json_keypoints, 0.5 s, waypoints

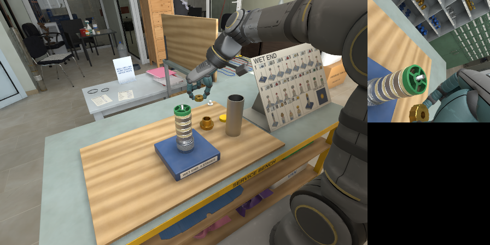R 460 10 1007, 23 -12 -97, 44 90 0, 13, tips 13 20 104, 13 54 105, 5 38 53. Base. Camera 7 295 1273, 74 -37 -56, -49 -87 -7
{"arm": {"points": [432.8, 23.6, 1122.8, 453.3, -4.9, 1006.9, 467.5, 24.4, 1006.8], "thumb": [12.9, 20.4, 104.4], "index": [12.7, 53.5, 105.2], "middle": [5.4, 37.7, 52.8]}, "base": [0.0, 0.0, 0.000]}

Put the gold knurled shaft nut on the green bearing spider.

{"arm": {"points": [428.9, 77.5, 1134.7, 456.5, 59.3, 1018.9, 461.5, 78.6, 1018.8], "thumb": [13.9, 30.2, 102.4], "index": [13.8, 45.4, 102.9], "middle": [5.4, 37.7, 52.7]}, "base": [0.0, 0.1, 0.000]}
